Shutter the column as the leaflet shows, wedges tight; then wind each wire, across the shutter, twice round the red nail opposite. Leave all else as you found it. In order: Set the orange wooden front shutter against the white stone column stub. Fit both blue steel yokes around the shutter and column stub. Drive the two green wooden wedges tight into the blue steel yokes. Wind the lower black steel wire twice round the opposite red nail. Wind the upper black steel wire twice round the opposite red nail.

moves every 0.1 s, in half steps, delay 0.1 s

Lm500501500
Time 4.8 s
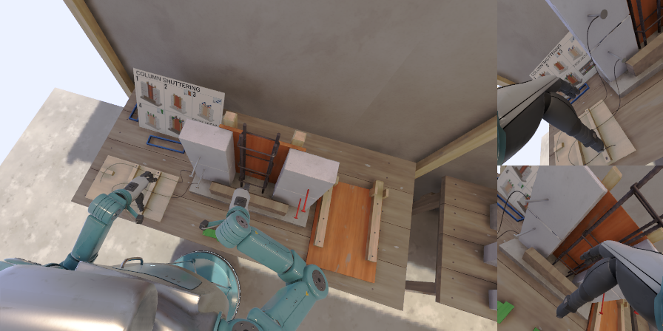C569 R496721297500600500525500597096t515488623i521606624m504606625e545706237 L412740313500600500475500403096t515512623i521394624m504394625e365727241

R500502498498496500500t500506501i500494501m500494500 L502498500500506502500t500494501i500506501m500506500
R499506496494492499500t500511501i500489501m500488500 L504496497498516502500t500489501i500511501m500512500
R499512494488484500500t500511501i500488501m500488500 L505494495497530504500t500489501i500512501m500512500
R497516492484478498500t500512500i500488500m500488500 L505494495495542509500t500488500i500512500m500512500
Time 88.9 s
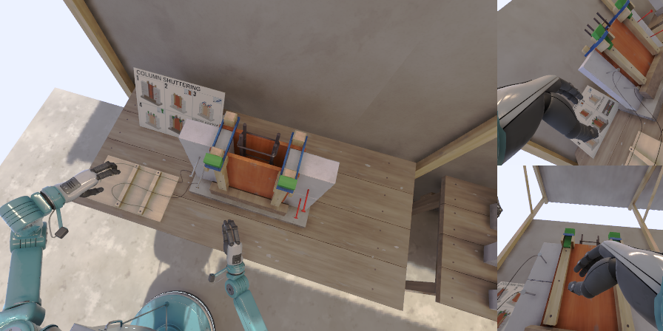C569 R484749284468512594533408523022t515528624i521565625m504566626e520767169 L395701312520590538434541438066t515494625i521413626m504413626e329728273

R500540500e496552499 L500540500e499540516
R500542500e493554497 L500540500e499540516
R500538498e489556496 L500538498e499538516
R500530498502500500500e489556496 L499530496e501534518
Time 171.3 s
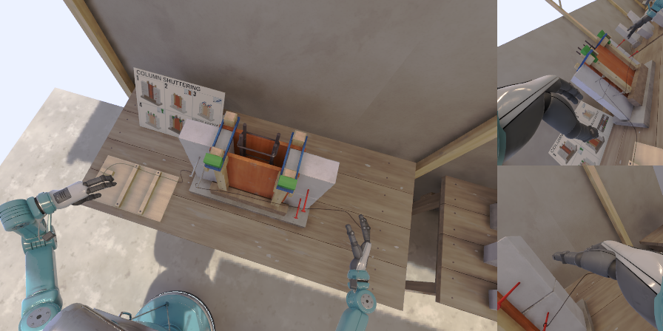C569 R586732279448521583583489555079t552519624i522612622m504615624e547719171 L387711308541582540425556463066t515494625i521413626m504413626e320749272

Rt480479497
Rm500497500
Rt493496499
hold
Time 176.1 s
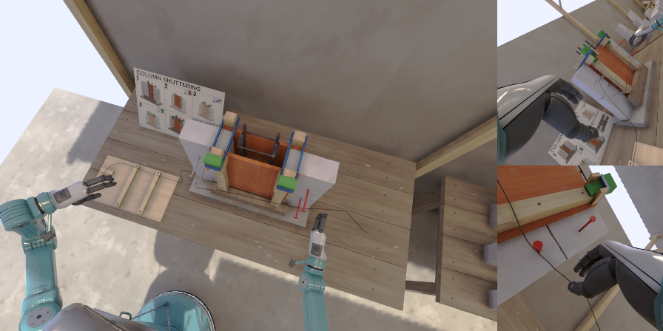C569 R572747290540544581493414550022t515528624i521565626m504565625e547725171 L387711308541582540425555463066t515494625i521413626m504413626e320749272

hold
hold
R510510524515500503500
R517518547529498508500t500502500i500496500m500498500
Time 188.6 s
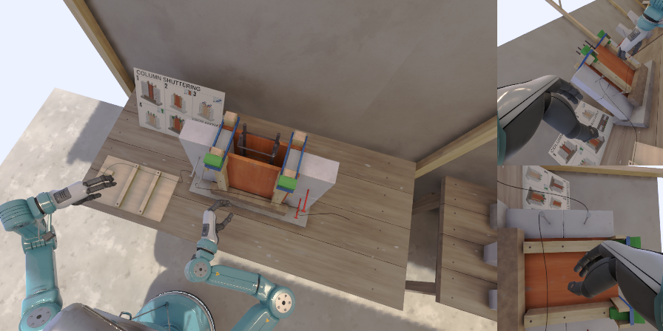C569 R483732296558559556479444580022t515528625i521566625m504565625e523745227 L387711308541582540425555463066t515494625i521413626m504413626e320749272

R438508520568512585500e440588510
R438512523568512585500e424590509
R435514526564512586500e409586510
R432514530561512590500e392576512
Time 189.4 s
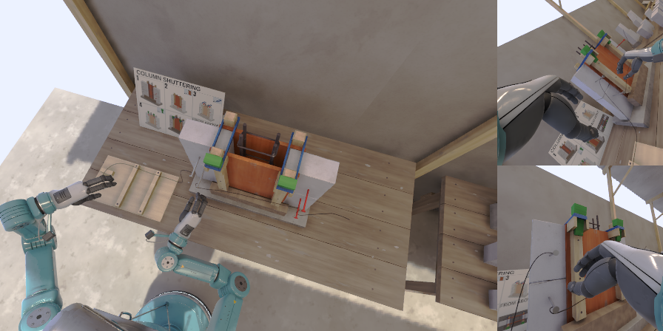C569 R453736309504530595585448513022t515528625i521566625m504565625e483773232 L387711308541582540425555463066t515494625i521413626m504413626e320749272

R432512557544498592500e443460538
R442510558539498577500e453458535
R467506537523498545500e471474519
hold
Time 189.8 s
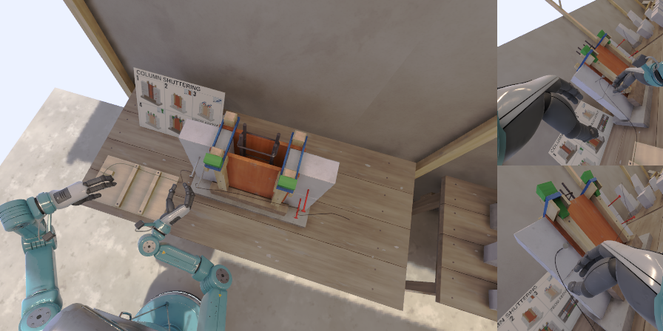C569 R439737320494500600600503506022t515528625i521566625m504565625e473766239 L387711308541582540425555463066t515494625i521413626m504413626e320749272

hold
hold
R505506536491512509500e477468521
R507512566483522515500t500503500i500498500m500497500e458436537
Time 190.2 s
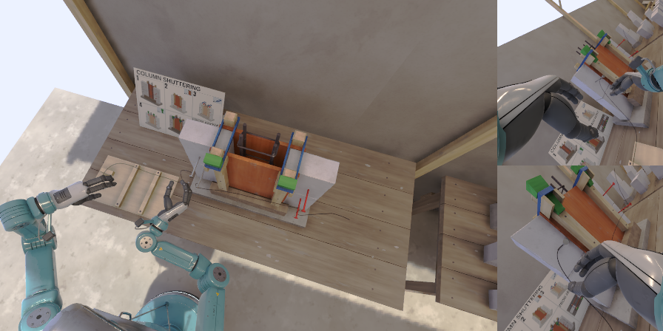C569 R439737321494499600600506506022t515528625i521566625m504565625e471764240 L387711308541582540425555463066t515494625i521413626m504413626e320749272

R505510567t500505500i500495500m500495500e470438533
R506508551496502502500t500505500m500495500e497458520
R508506538502492495500t500505500i500495500m500494500e520472512
R507502528504486491500t499505500i500495500m500494500e533482508
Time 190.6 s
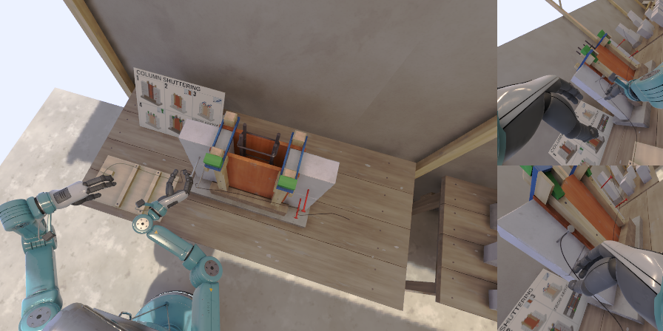C569 R441739334502505600599512498013t516533625i521561625m504561626e469753245 L387711308541582540425556463066t515494625i521413626m504413626e320749272

R506502517505486493500t499505500i500495500m500494500e536490504
R506502508504490496500t500505500i500495500m500494500e532492502
R506500499504492496500t500505500i500495500m500495500e528494502
R506502490501496493500t500505500i500495500
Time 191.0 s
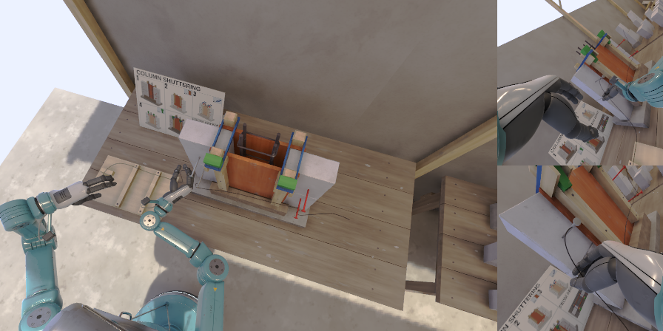C569 R442740337493502600600507506001t515538625i521556626m504553626e475752246 L387711308541582540425556463066t515494625i521413626m504413626e320749272

R511508470493504481500t500503499i500498499m500498499
R518514446486514469500t501509497i499494498m500496498
R525516429480522461500t501514495i499492497m500494498
R530514426476524454500t502517494i499490496m500494498
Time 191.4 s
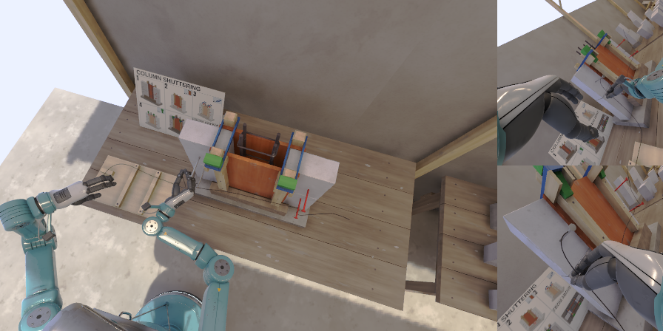C569 R445742329499508600600490501000t515541624i521552625m504550625e480753245 L387711308542582540425556463066t515494625i521413626m504413626e320749272

R543502438473520446500e540506491
R559490452470514441500m501496498e554514484
R570482462471512443500e562518476
R573478467475510446500e564520472
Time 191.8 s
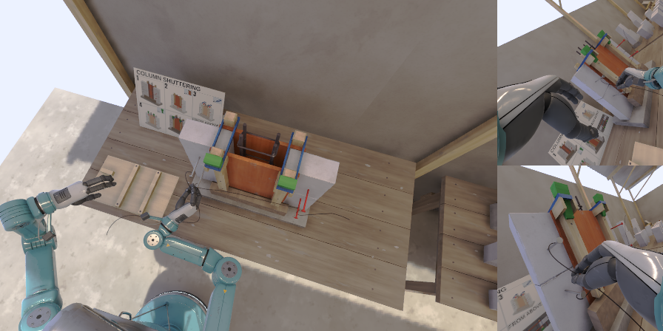C569 R456742317519525595588452495000t515543624i521551625m504547625e490756242 L387711308542582539425556463066t515494625i521413626m504413626e320749272

R574474474476504449500e570514467
R575474480475498455500i499490496e577510461
R577470483474494462500e577506457
R573472485474494471500e573496458
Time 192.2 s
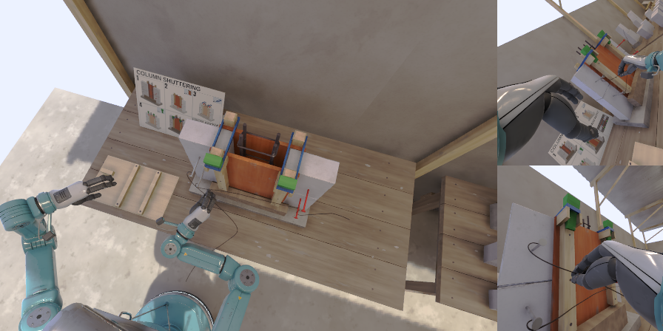C569 R472737311530533589566425506000t515543624i522551625m504547625e506758234 L387711308542582540425556463066t515494625i521413626m504413626e320749272

R546482490482496482500
R516492496
hold
hold
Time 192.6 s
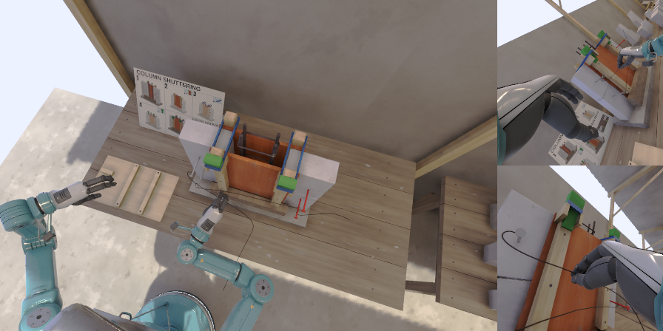C569 R480734309532539586557419515000t515544624i522551625m504547625e512757230 L387711308542582540425556463066t515494625i521413626m504413626e320749272

hold
hold
hold
hold
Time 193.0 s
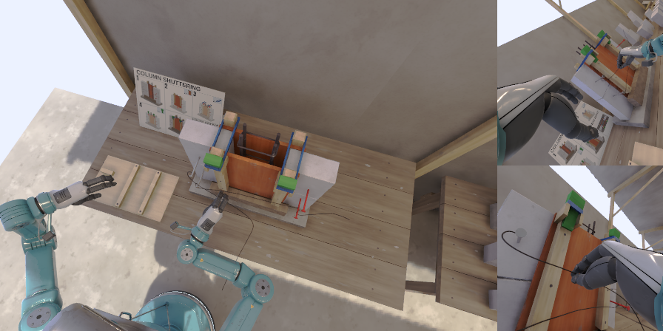C569 R480734310532539586557419515000t515544624i522551625m504547625e512757230 L387711308541582540425556463066t515494625i521413626m504413626e320749272

R498498501
hold
hold
hold
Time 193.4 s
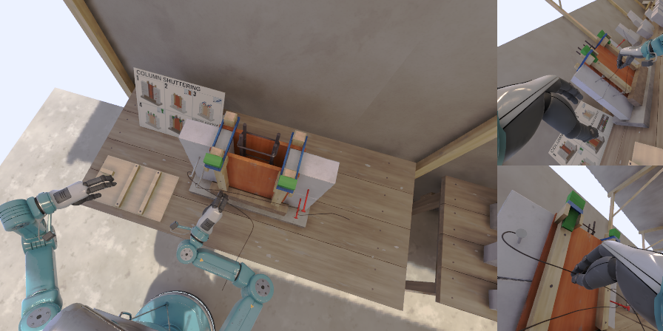C569 R480734310532539586557419515000t515544624i522551625m504547625e512756231 L387711308541582540425556463066t515494625i521413626m504413626e320749272

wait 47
R527496491479482504500
R552490483461466506500
R566486475454462507500e597452431
R564488476453464508500
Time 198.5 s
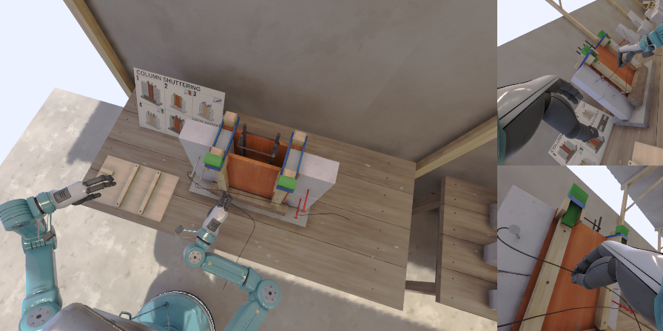C569 R486734307518555582555426538000t515544624i522551625m504547625e525751221 L387711308542582540425556463066t515494625i521413626m504413626e320749272

R562490477453470508500
R562490477454476507500
R562494477459482507500
R562496480465484506500
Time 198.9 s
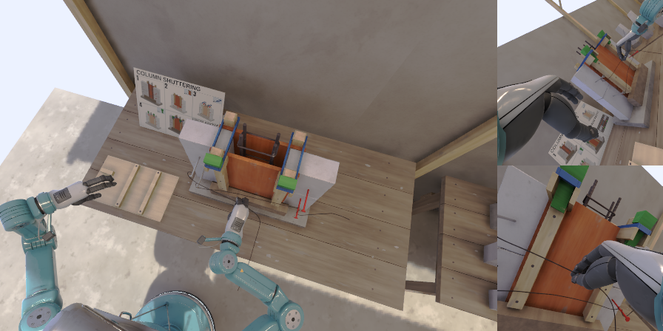C569 R499732302500579561548446570000t515544624i522551625m504547625e537741210 L387711308542582540426556463066t515494625i521413626m504413626e320749272

R562498480473486505500
R562500477479490504500
R562502477485492501500e521478453
R558500482491494500500
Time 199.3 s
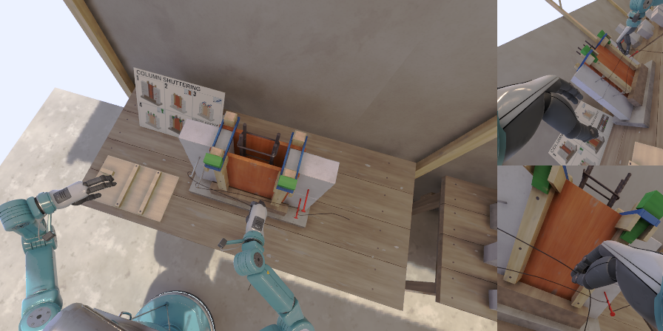C569 R512732297492589545542462582000t515544624i522551625m504548625e542736201 L387711308542582540425556463066t515494625i521413626m504413626e320749272

R537500488496496500500
hold
hold
R502502499
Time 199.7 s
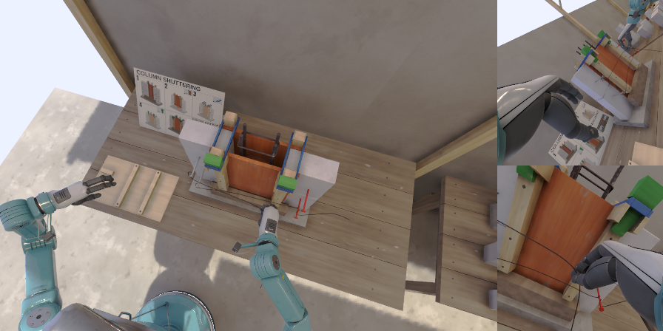C569 R518732295491590542540464585000t515544624i522551625m504547625e543734197 L387711308542582540425556463066t515494625i521413626m504413626e320749272

hold
hold
hold
hold
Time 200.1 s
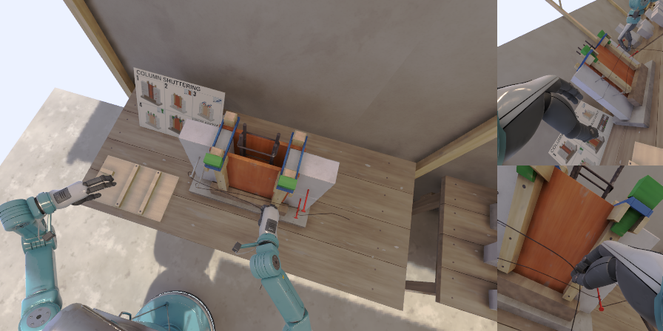C569 R518732295491590542540464585000t515545624i522551625m505547624e543734197 L387711308542582540425556463066t515494625i521413626m504413626e320749272

hold
hold
hold
hold
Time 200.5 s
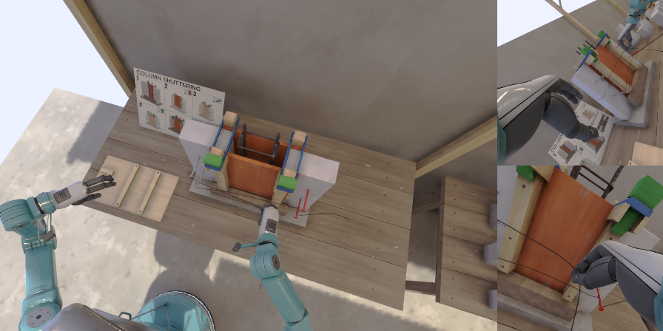C569 R518732295491590542540464585000t515545624i522551625m505547624e543734197 L387711308542582540425556463066t515494625i521413626m504413626e320749272

hold
R504502500
R517502494499502498500
R532504488498502496500
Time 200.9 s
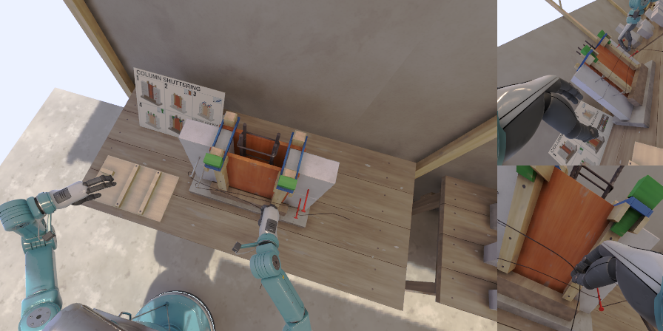C569 R518732294491590542540464585000t515545624i522551625m505547624e543734196 L387711308542582540425556463066t515494625i521413626m504413626e320749272

R540504486
R542504485498500496500
R546506484
R548508485500502496500
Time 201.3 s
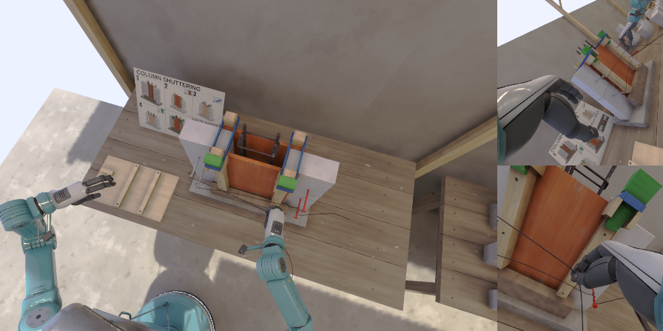C569 R525733292493591541538464585000t516545624i523553626m505546624e545734191 L387711308542582540426556463066t515494625i521413626m504413626e320749272

R529506490
R513502495
hold
hold
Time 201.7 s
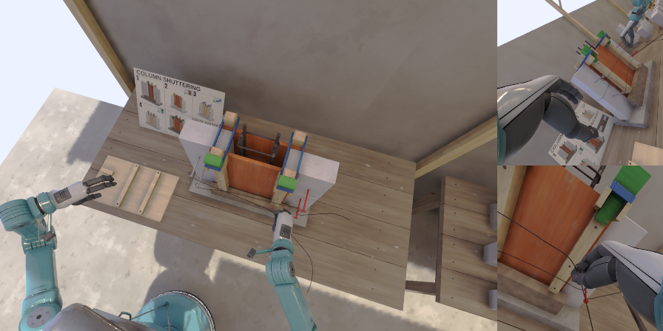C569 R530733290494591542538463585000t516546623i523553626m505546624e546733188 L387711308542582539425556463066t515494625i521413626m504413626e320749272

hold
hold
hold
hold
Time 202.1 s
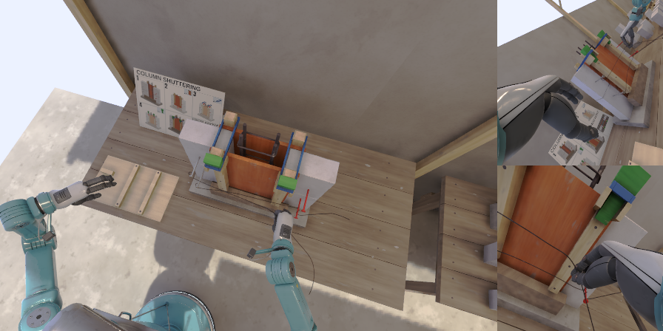C569 R530733290494591542538463585000t516546623i523553626m505546624e545733188 L387711308542582540425556463066t515494625i521413626m504413626e320749272

hold
hold
hold
hold
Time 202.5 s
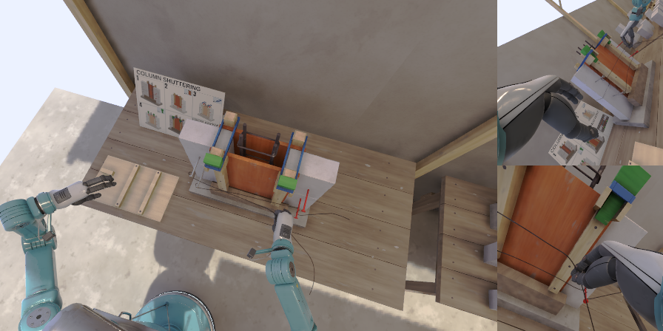C569 R530733290494591542538463585000t516546623i523553626m505546624e545733188 L387711308542582540425556463066t515494625i521413626m504413626e320749272

hold
hold
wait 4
R506502499
R522506491503502496500
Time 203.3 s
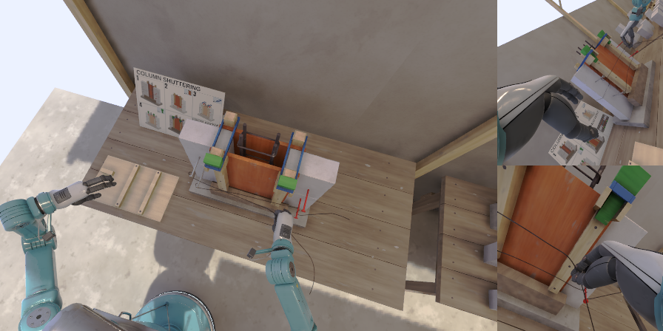C569 R530733290494591542538463585000t516546623i523553626m505546624e546733188 L387711308542582540425556463066t515494625i521413626m504413626e320749272

R542510481505502493500
R554512477509502491500
R556512478512502492500
R555510481512502492500
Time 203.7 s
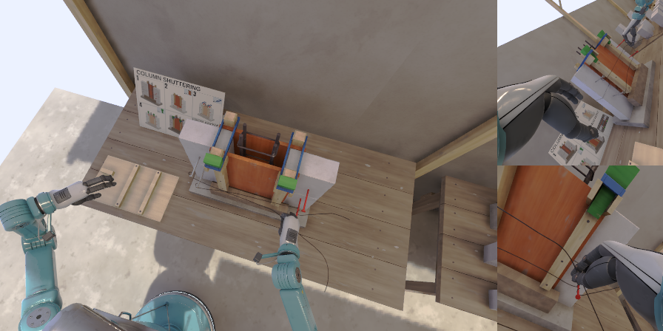C569 R538735287499589546537458583000t516546623i523553626m505546624e547732178 L387711308542582540425556463066t515494625i521413626m504413626e320749272

R557506484512500492500
R558506491509496491500
R555506494505496493500
R534504496503498496500
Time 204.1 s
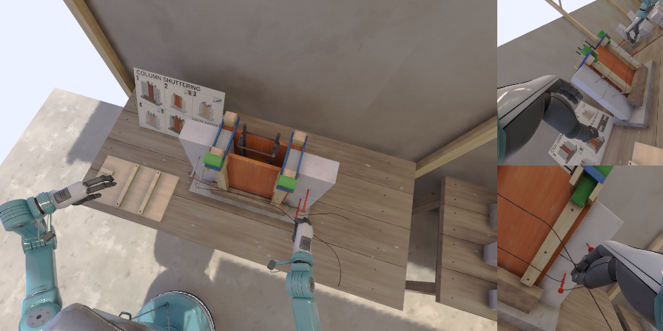C569 R550736284504585552533449580000t516546623i523552626m505546624e547729170 L387711308542582540425556463066t515494625i521413626m504413626e320749272

hold
R500500500
hold
hold
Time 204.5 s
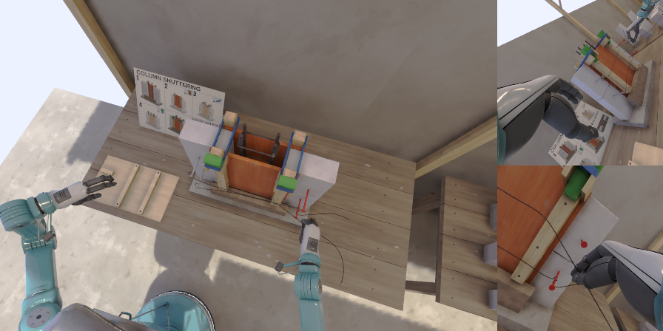C569 R553736284504585553532449579000t516546623i523552626m505546624e547729169 L387711308541582540425556463066t515494625i521413626m504413626e320749272

hold
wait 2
R522498507499498498500
R541498515497496495500
R548496523496496493500
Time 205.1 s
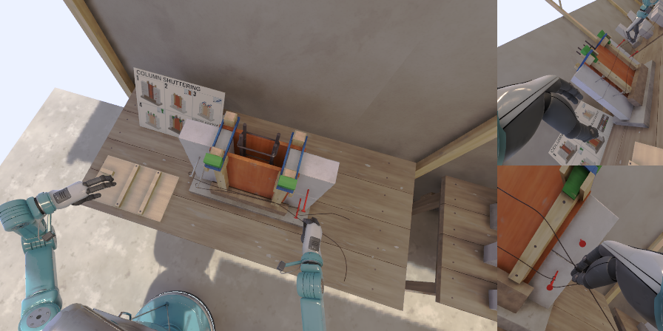C569 R557736286505585552530449580000t516546623i523552626m505546624e547730172 L387711308541582540425556463066t515494625i521413626m504413626e320749272

R543494527495496491500
R536486531498496492500
R531478534502494490500
R523468533507494487500e498498539
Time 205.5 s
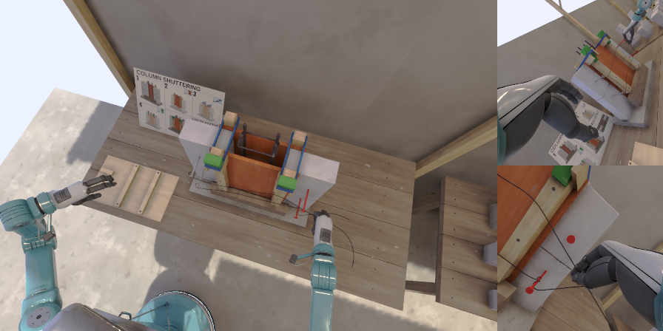C569 R565733292508585551524448582000t516546623i523552626m505546624e546733181 L387711308541582540425556463066t515494625i521413626m504413626e320749272

R519464529508496485500
R511476517506500490500
hold
hold
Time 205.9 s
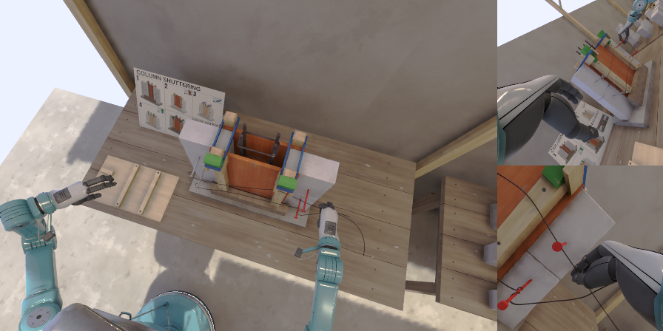C569 R568728296513583555519444580000t515546623i523552626m505546624e546732186 L387711308541582540425556463066t515494625i521413626m504413626e320749272

hold
hold
R499476503507506487500
R498456505513510473500
R494452505511510461500
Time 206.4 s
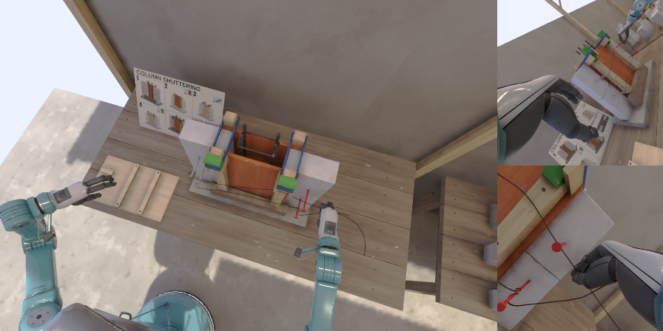C569 R569725297520580557518440578000t515546623i523552626m505546624e546732185 L388711308541582540425555463066t515494625i521413626m504413626e320749272

R491460505505506453500
R485468505495502442500
R480474505490498436500
R479476506486496433500
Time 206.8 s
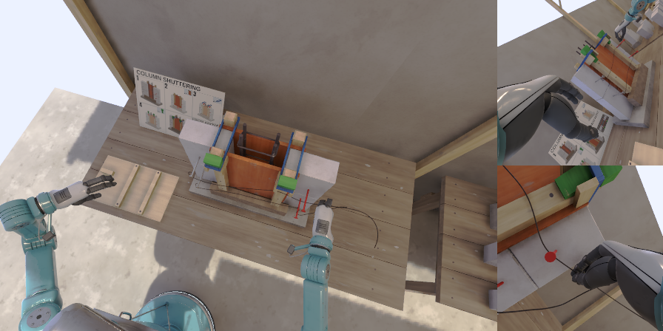C569 R568717297549566557497436577000t515546623i523552626m505546624e546732186 L387711308541582540425555463066t515494625i521413626m504413626e320749272

R477478507486496433500
R474480506489496434500
R473484505489494434500
R472488503492492435500
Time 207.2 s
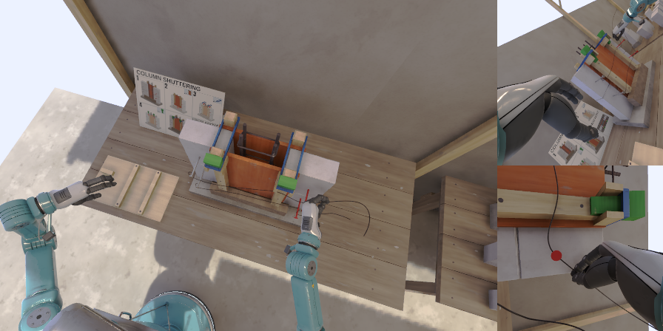C569 R564711299574540554466452581000t515546623i523552626m505546624e546732187 L387711308541582540425555463066t515494625i521413626m504413626e320749272

R469490500494490436500
R468494498494486436500
R470498497494484440500
R481500498496490462500
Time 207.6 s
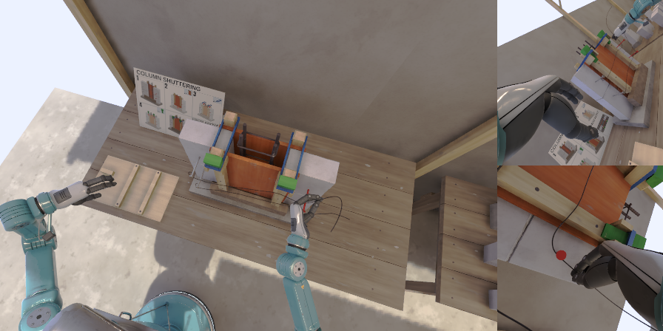C569 R558708299580505560443479579000t515546623i523552626m505546624e546732183 L387711308541582540425556463066t515494625i521413626m504413626e320749272

hold
hold
hold
hold
hold
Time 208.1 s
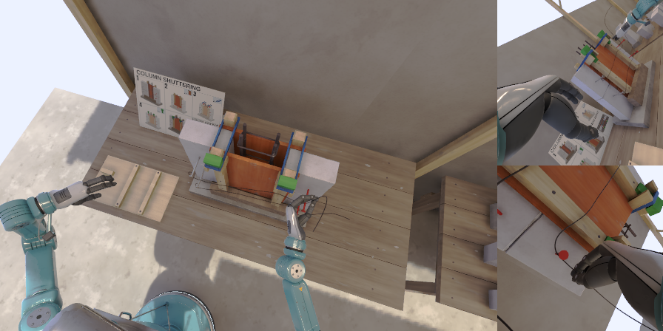C569 R556708299578497562438486577000t516546623i523552626m505546624e546732183 L387711308541582540425556463066t515494625i521413626m504413626e320749272

R487500496501494506500
R472498494500490509500
R467500492500490496500
R466504490498492479500
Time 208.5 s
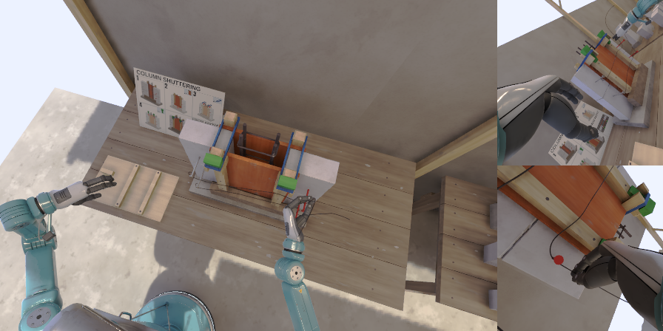C569 R552708298575498566435485574000t516546623i523552626m505545624e547731181 L387711308541582540425556463066t515494625i521413626m504413626e320749272

R467508488495494464500
R470510489492494457500
R470514490491496451500
R474514489491498451500
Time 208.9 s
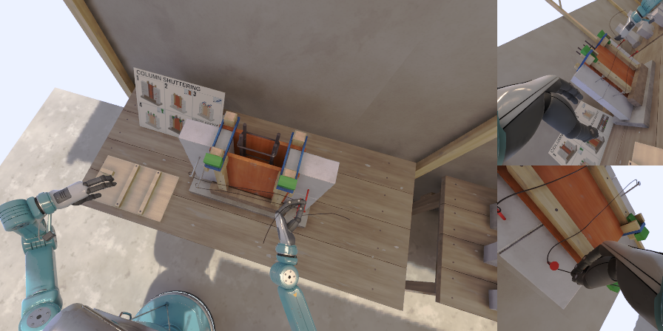C569 R545709296569479569431509572000t516546623i523552626m505545624e547730178 L387711308541582540425556463066t515494625i521413626m504413626e320749272

R483512493493498468500
R492504497
hold
R499500498500500500500
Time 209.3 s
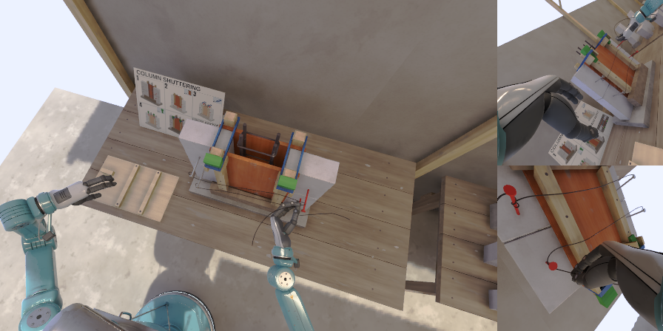C569 R543711295565472571432522570000t516546623i522552626m505545624e547730176 L387711308541582540425556463066t515494625i521413626m504413626e320749272

hold
R500500500
hold
R498500501498500496500
R495504498494504474500
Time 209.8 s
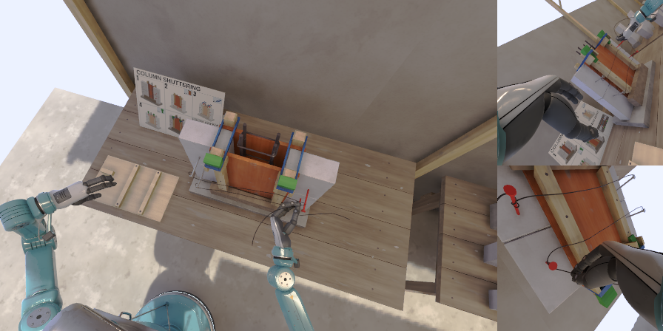C569 R543710295564471571433523570000t516546623i522552625m505545624e547730176 L387711308541582540425556463066t515494625i521413626m504413626e320749272

R489510496486506451500
R487514496484506437500
R486516494483504435500
R487518493484502437500
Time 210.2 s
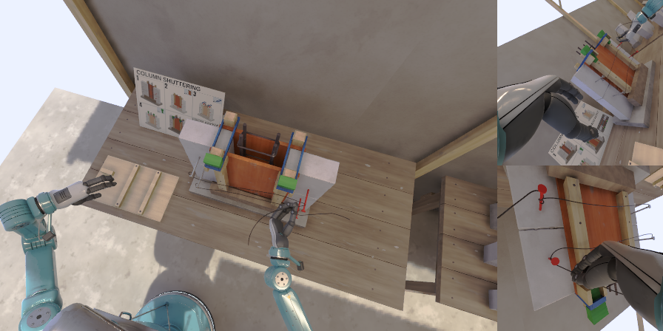C569 R540712294552455573452554568000t516546623i523552626m505545624e547729176 L387711308541582540425555463066t515494625i521413626m504413626e320749272

R488518495484500441500
R492512497490498462500
hold
R498500501499500498500
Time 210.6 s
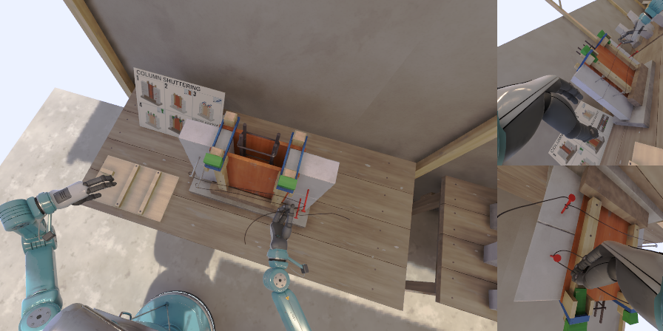C569 R538715294537448577469571564000t516546623i523552626m505545624e547728174 L387711308541582540425556463066t515494625i521413626m504413626e320749272

R498500501
hold
hold
R496506497495498478500
R496512497491496455500
